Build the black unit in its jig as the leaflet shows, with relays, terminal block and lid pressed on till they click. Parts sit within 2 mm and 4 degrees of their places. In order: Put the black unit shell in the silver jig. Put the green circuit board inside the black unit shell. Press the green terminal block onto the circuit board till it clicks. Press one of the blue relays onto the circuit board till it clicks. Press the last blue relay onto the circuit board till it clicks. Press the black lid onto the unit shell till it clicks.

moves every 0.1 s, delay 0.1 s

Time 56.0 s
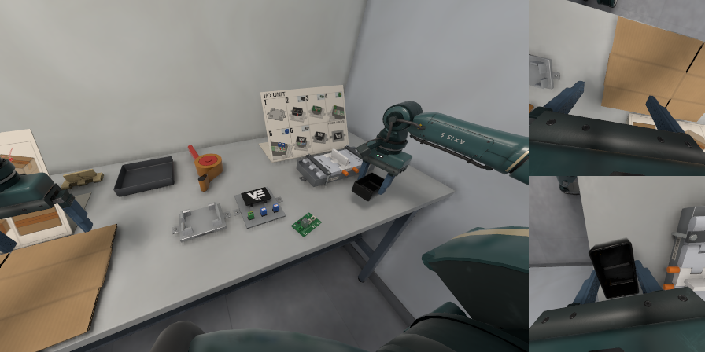C538 R576594359501600501456499590059e616546297 L394582304500600500407500462110e371528233

R449497494499537500500e484501524
R448499493500537500500
R448500493500537500500
R448500493500537500500
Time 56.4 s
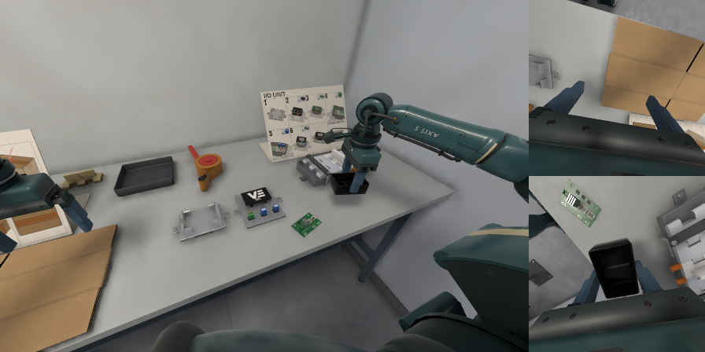C538 R558592357501600500500500600059e611547305 L394583304500600500407500463110e371528233

R448500493500537500500
R448500493500537500500
R448500493500537500500
R448500492500537500500
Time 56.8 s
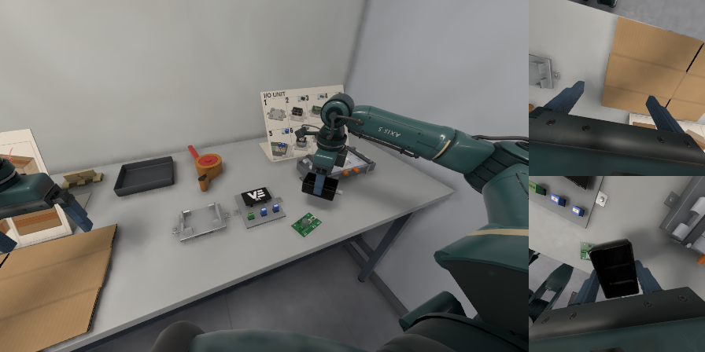C538 R537592354500600500551500586059e600549316 L394582304500600500407500463110e371528233

R448500492501536500500
R448500493501536500500
R448500493500537500500
R448500493500537500500e457500517
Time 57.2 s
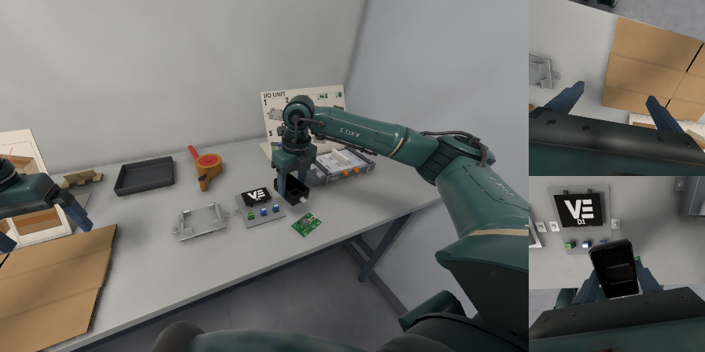C538 R515592351500600500587500550059e584551325 L394582304500600500407500463110e371528233

R448500492500537500500e454497515
R448500492501537500500e453498512
R448500492501537500500e451500509
R448500493500537500500e452502505
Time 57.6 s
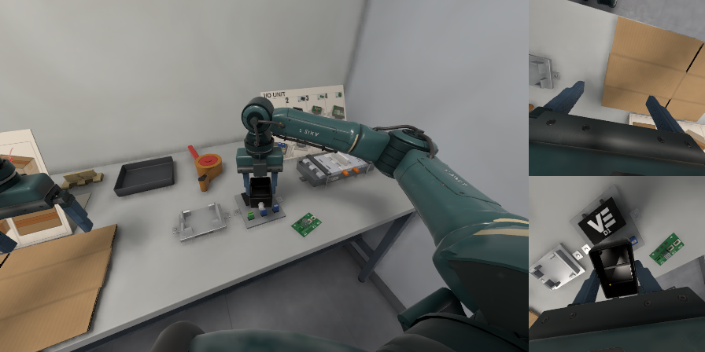C538 R491592347500600500600500492059e560551333 L394583304500600500407500463110e371528233

R448500493500537500500
R448500492500536500500
R448501492501536500500
R449503493501537500500
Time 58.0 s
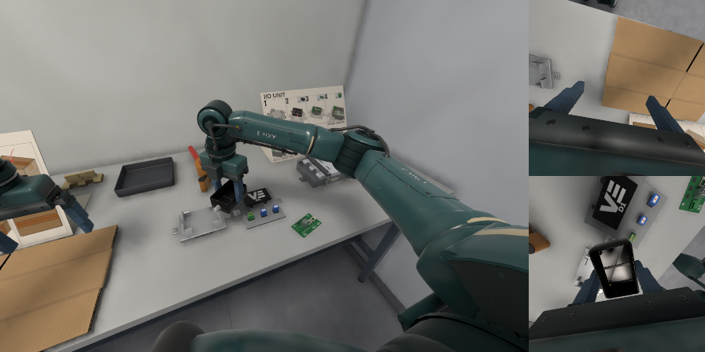C538 R469593344500600499582499443059e539552332 L394583304500600500407500462110e371528233

R455513494501536500500
R464523495501533500500
R479526497501524500500
R492520499500514501500
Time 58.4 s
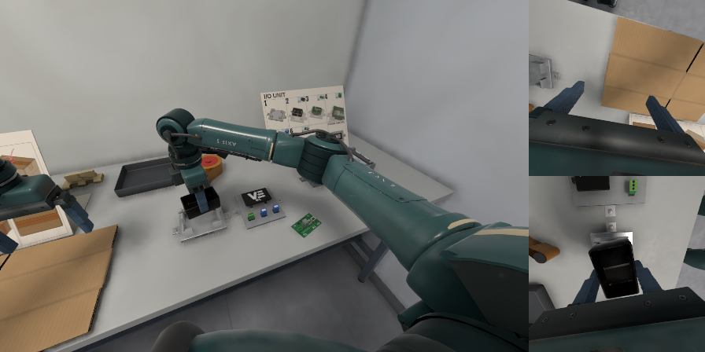C538 R453598341501600499550499413059e526553329 L394583304500600500407500462110e371528233

R499511500500506501500
R500505500
R500501500
hold
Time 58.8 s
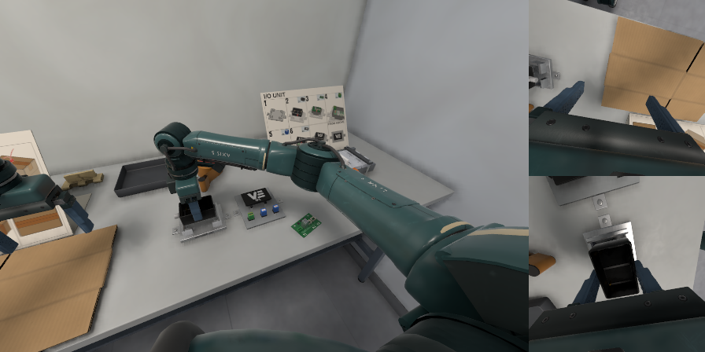C538 R450604341500600500538500408059e524556328 L394583304500600500407500463110e371528233

hold
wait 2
R500503503
R500505506
R500506504500500499500
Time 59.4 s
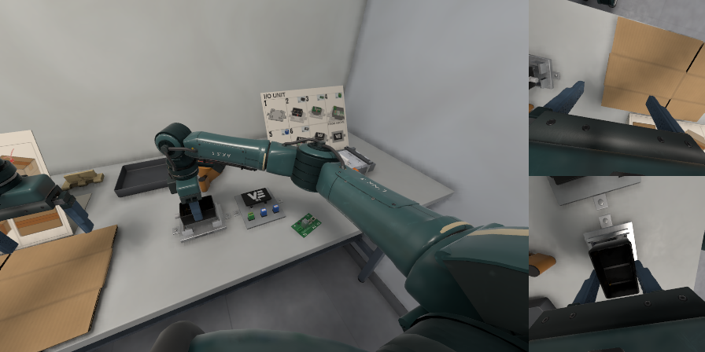C538 R451605342500600499538500408059e524556328 L394583304500600500407500462110e371528233

R500506501
R500508500
R500510501
R500512501
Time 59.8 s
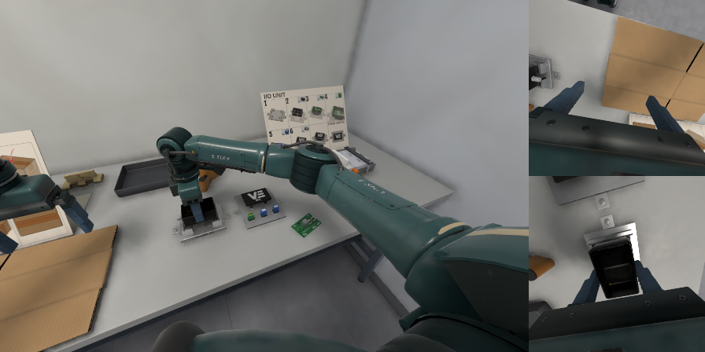C538 R451608343501600500538499408059e524557328 L394583304500600500407500462110e371528233

R500514500
R500512500
R500509500
hold
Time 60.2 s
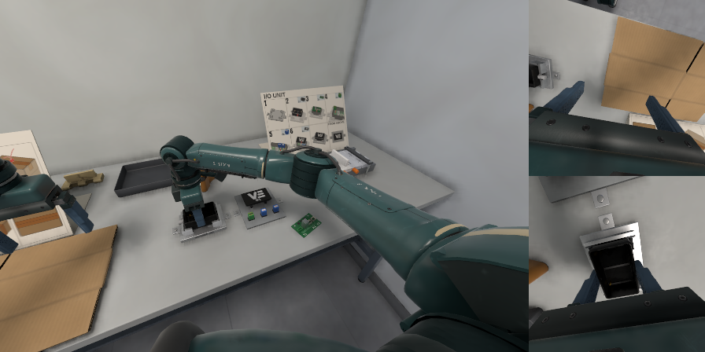C538 R451612343500600500538499408059e524560327 L394583304500600500407500462110e371528233

hold
hold
R500502500500500500513
R500501500
hold
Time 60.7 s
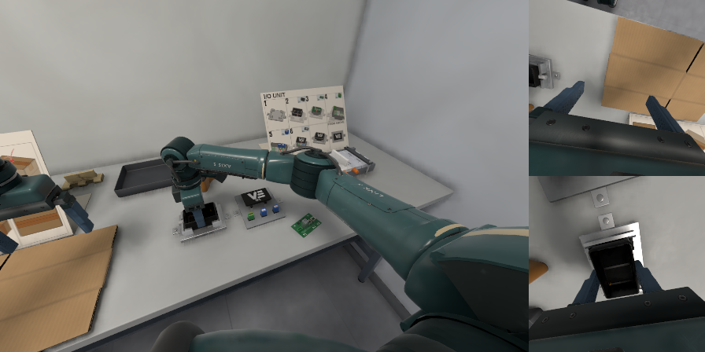C538 R450613343500600500538500408067e524560327 L394583304500600500407500463110e371528233

R500498500
R500498500
R500496500
R500491500
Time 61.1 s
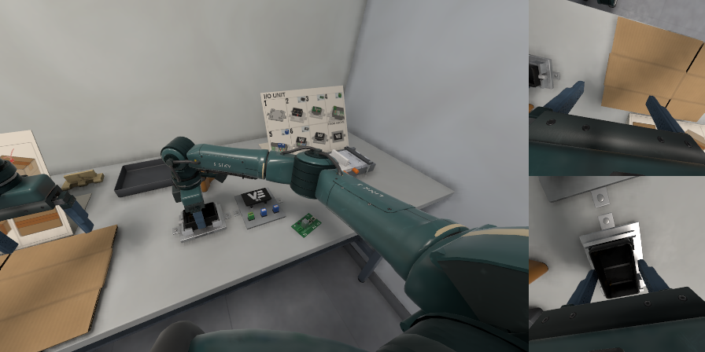C538 R451613343500600500538500408072e524560327 L394583304500600500407500462110e371528233

R501483500
R506472499500498500500
R515464499500497500500
R531471499500496500500
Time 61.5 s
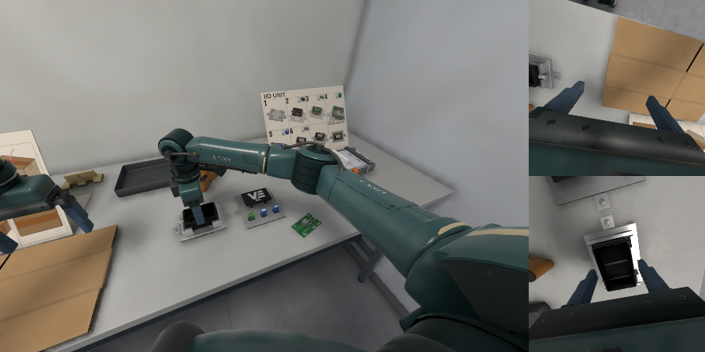C538 R452604342500600500540500408072e527555329 L394583304501600500407500462110e371528233

R545484499500495500460
R553495498499494500500
R554499497499494500500
R555501497499495499500
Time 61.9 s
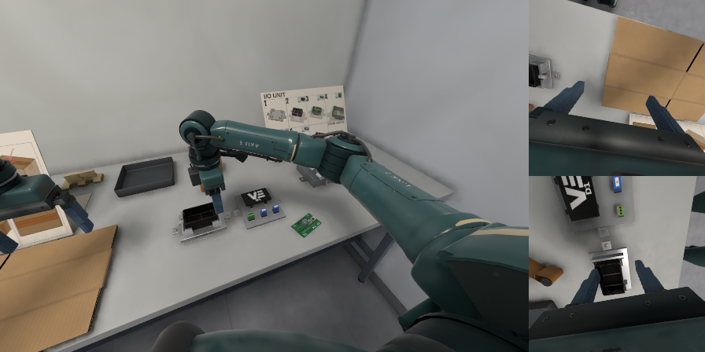C538 R468597342499600500545501411058e541554332 L394583304501600500407500463110e371528233

R555501497500495499500
R555501497500495500500
R554501497499494500500
R554501497499494500500
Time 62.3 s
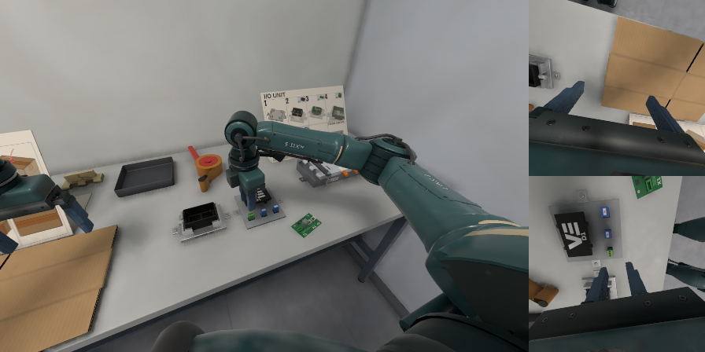C538 R490597341499600501552501415032e564556331 L394583304501600500407500463110e371528233

R555501497499495499500
R555501497499495499500
R553504497499495500500
R547514498500495500500
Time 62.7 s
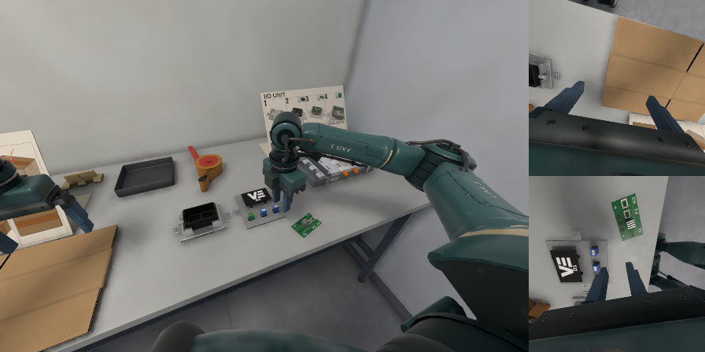C538 R515598339500600500559500420032e590555322 L394583304501600500407500463110e371528233

R538524499500495499500
R522525499500496499500
R508519499
R501510500 L500500500
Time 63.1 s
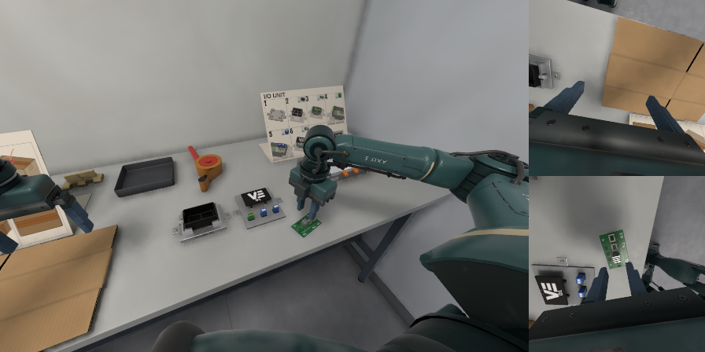C538 R528606339500600500564500423032e599556315 L394583304501600500407500462110e371528233

R500505501
hold
hold
hold
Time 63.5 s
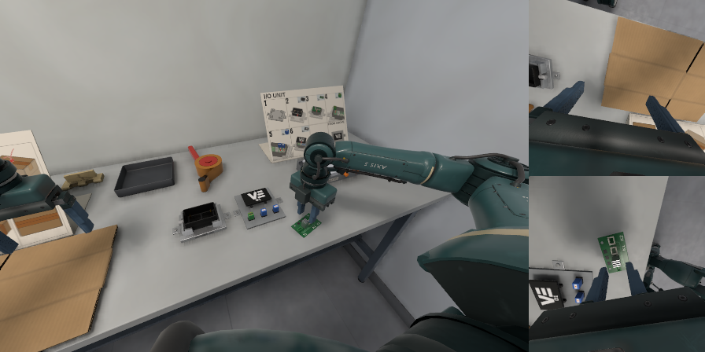C538 R529608339500600500564500423032e599556315 L394583304500600500407500462110e371528233

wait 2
R500504500500500500494
R500510500
R501517500
R500520500
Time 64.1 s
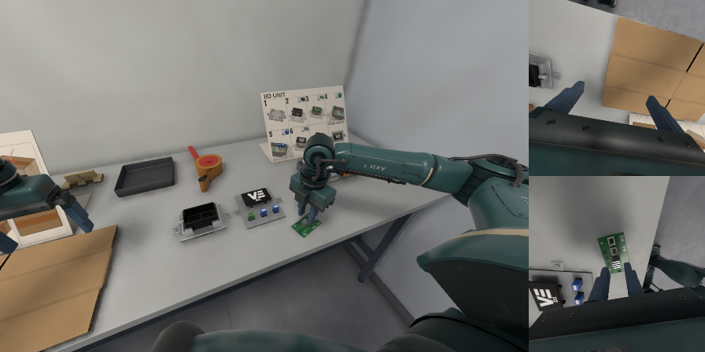C538 R529610339500600500564500423026e599557315 L394583304500600500407500463110e371528233

R500516501
R500511500
R500505501
R500503500
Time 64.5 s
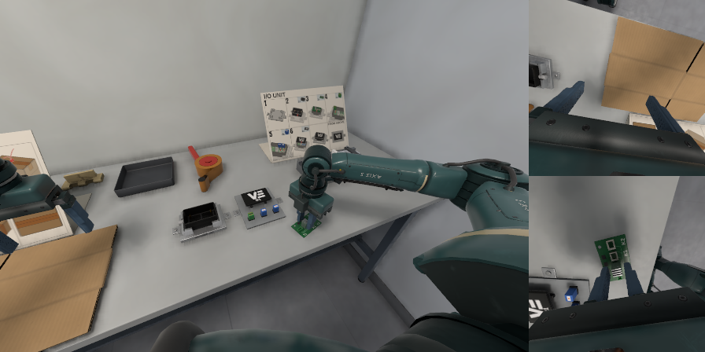C538 R529617339500600500564500423026e599559314 L394583304500600500407500463110e371528233

hold
hold
R500500500500500500482
hold
